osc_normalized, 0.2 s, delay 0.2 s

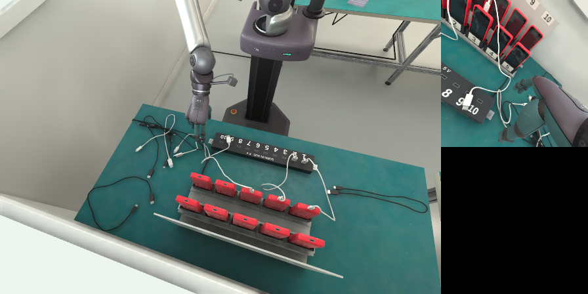R 497 -144 112, 0 0 -100, 100 4 0, 90, tips 15 -6 124, 23 99 126, 7 99 125, -10 40 66, -21 39 59. Base. Camera 862 63 754, -42 -18 -89, -29 96 -6

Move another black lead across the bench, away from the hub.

[0.000, 0.000, 0.000, 0.000, 0.000, 0.000, -0.87, 0.000, 0.000, 0.000, 0.000, 0.000, 0.000, 0.000, 0.000, 0.000, 0.000, 0.000, 0.000, 0.000, 0.000, 0.000, 0.000, 0.000, 0.000]
